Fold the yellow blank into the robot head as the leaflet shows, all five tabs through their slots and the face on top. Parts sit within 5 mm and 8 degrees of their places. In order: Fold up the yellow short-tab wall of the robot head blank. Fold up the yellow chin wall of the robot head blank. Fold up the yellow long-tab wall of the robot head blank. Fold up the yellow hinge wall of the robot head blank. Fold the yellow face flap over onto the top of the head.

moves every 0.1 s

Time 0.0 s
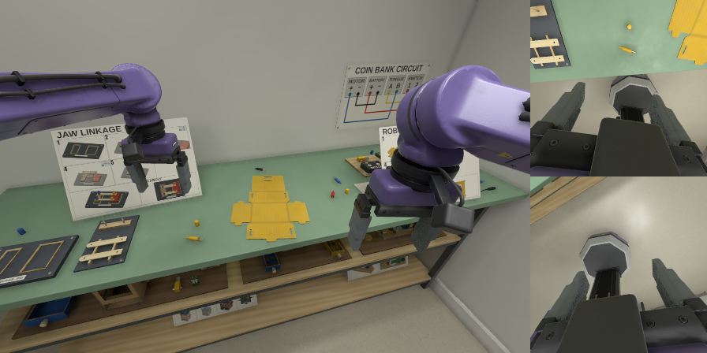C533 R550573312499600500600501497094e613536260 L441577356500600500600500497094e423519274

hold
B504500500
B516500500
B531500500
B545500500
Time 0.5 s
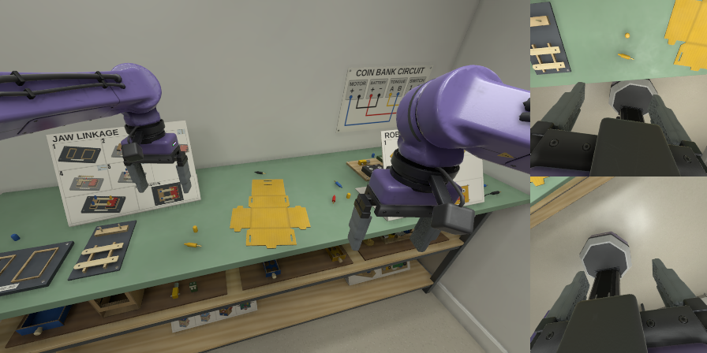C533 R550572313499600501600501497094e613536259 L441576356500600501600500497094e423519273

B554500500
B559500499
B559500499
B554500499
B545500500
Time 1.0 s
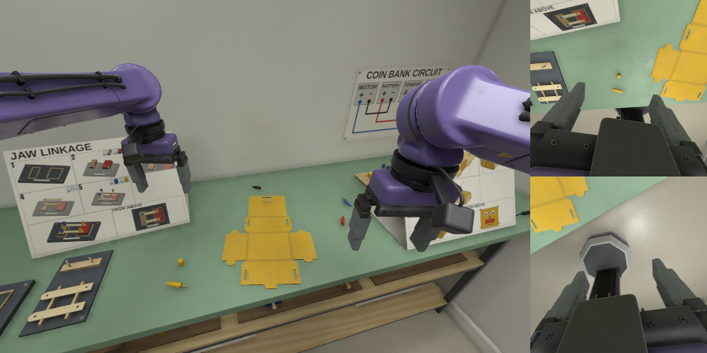C533 R550573312499600500600501497094e613536260 L441577355500600500600500497094e423519273

B532500500
B516500500
hold
hold
hold
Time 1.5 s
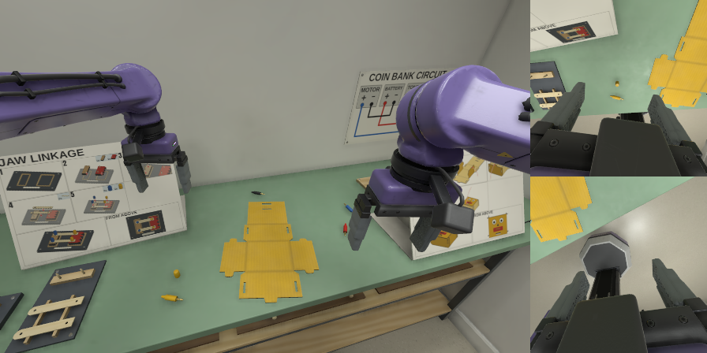C533 R550573312499600501600501497094e613536261 L441577356500600500600500497094e423519275

hold
hold
hold
hold
hold
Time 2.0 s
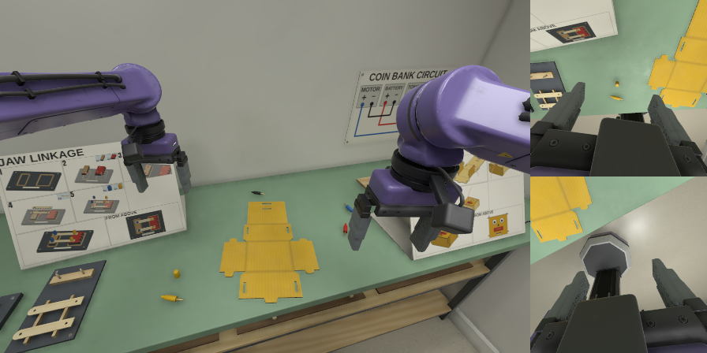C533 R550573312499600500600501497094e613536261 L441577356500600500600500497094e423519274

hold
R494507507500496500500 L509505498500499500497
R488514513500492500500 L519511495500498499492
R481522520499486501500 L532518491500497499500
R477528525499483501500 L539524490500496499486
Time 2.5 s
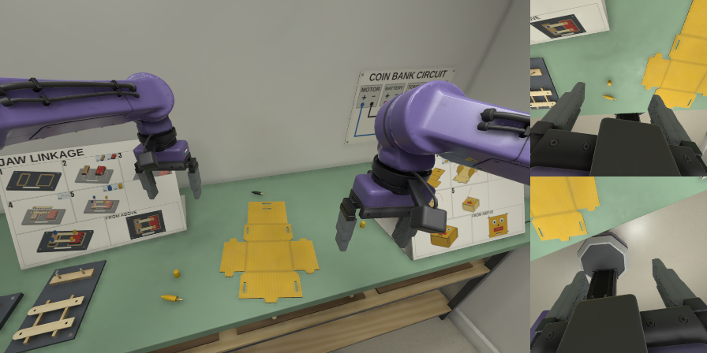C533 R545578317499600500600501509094e611536265 L449581354501600500600499500083e425518273

R475533527500481502500 L543528488500496499500
R476536525500480502500e488517534 L543531488500495498494
R478538522500480502500e490521532 L540534488500495498500
R481541519500480502497e491523529 L537538489500495498495
R484544517500480502500e493524525 L532542491500496498500
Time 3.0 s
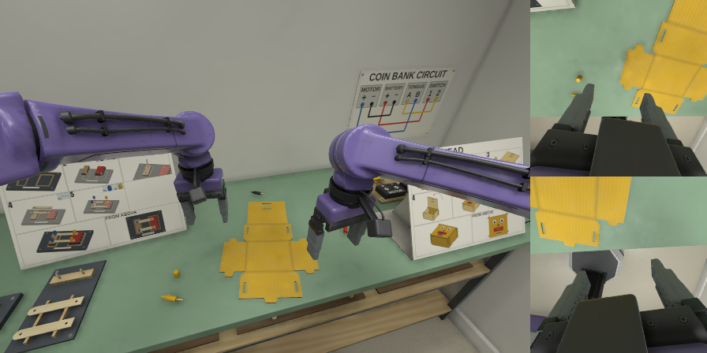C533 R535595328498600498592503539091e605543280 L467597348503600500600497508069e434517274

R487548514500479502500e495527523 L527545493500496498495
R490552510500480501500e498530520 L520549495499496498500
R493554507500481501500 L514549496500496498500
R496546504500485501500 L508542497500496498500
R498533501500489501500 L503529498
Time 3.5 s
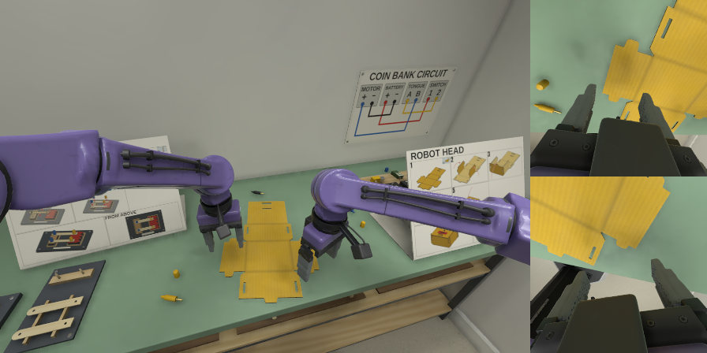C533 R531615332497600496578505562091e603555288 L475616346505600500599495513064e440521280

R499517499501494501500 L500515499
R500507499 L500506499500500500497
R500501500 L500501500500500500497
hold
hold
hold
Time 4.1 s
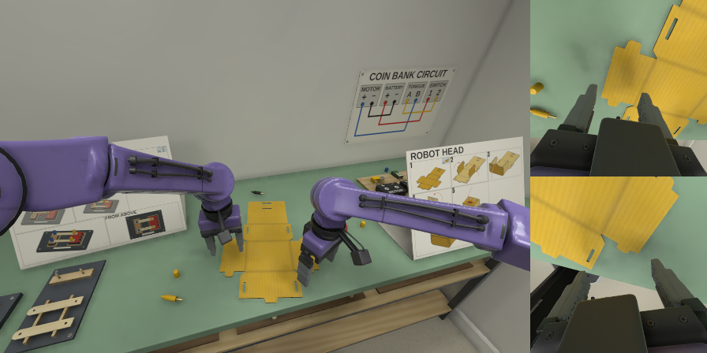C533 R531620332496600497575505566091e604558289 L475620346505600500599495514061e440522282

hold
R501512500 L500512500
R501523501e501512504 L501523501
R502527501e501515505 L501527501
R501522501e500512504 L501521501
R500515500e501508502 L500515499
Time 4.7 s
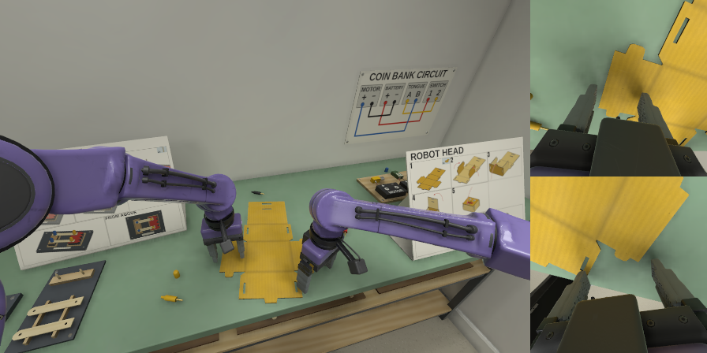C533 R532628332496600497575505566091e604562290 L475628346505600500599495514061e442525285

R500511499 L499511499
R500506500
hold
hold
R498502500 L502502501500500500500
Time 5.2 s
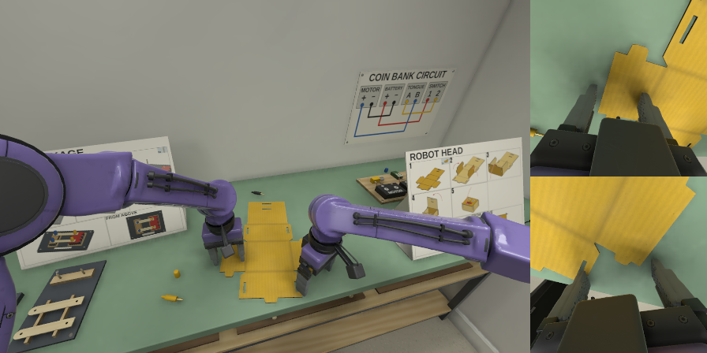C533 R531631332497600498575504566091e604563291 L475631347505600500599495514061e442526287

R496502500 L505502501
R494501500 L507502501
R493501500 L508501501
R493501500 L507501500
R495501500 L506501500
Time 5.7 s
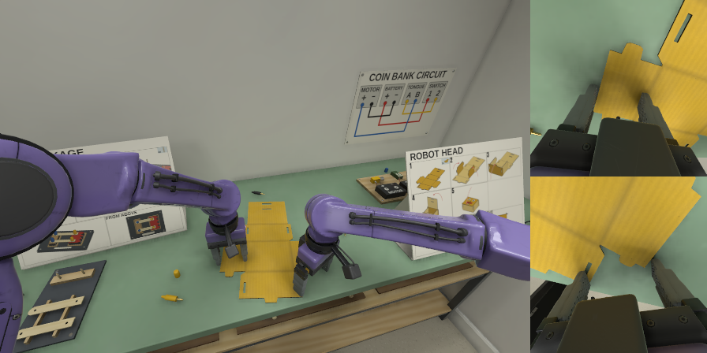C533 R530631332497600497576504565092e603563292 L477631347504600500599496514062e444526287

R496499500 L504500500500500501500
R497498500499499501500 L504499500500500503500
R497495500 L504497500500500507500
R497492500 L504495500500500508500
R495488500 L505490500500500504500
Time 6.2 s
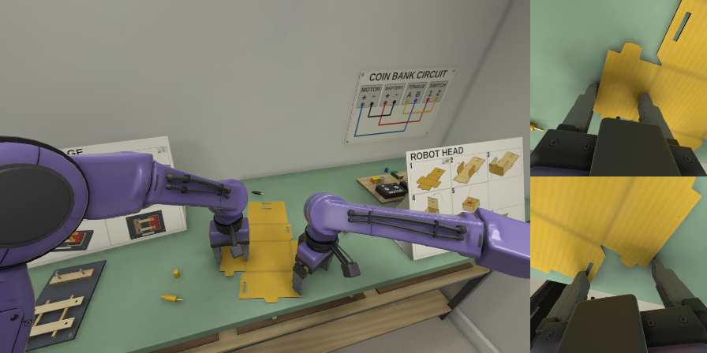C533 R529629332498600497576504565092e602562292 L477630346496600500599504514062e449526285

R494485500 L506485500500500498500
R491482499 L508481500500499494500
R490482499e496495501 L509481500500499492500
R494488499 L506487500500499493500
R501497499 L500495500500499494500e482499500
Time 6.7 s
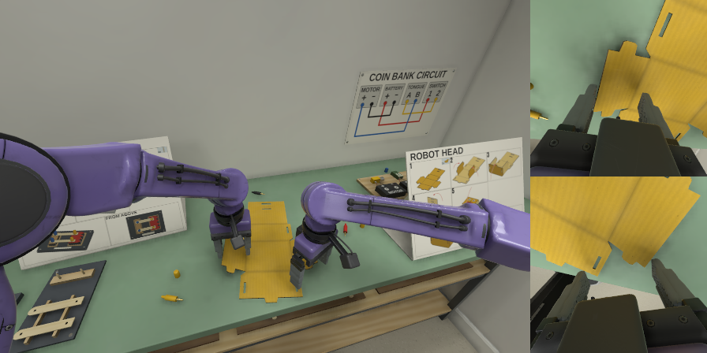C533 R528623332498600497576504565092e601558292 L479623347500600500599500514062e446524283

R510506500 L491503501500500491500e472501503
R516513500 L484508500500500488500
R514519500 L485515500500500489500
R508522500 L491521499500499493500
R503517500 L497517500
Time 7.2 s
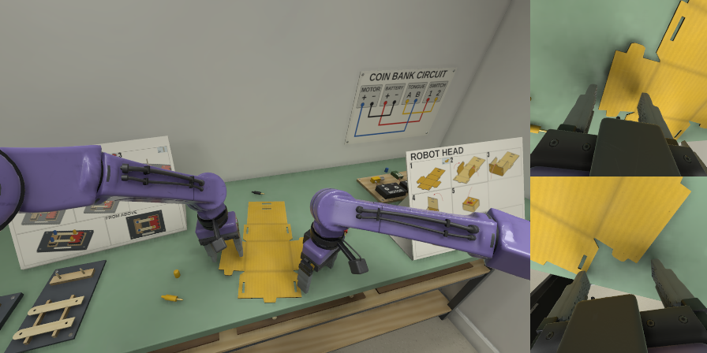C533 R532627332496600497575505566091e605562290 L475626347514599500598486514061e435525286

L500508500500500499500
hold
hold
hold
R493500499 L506500500500500501500
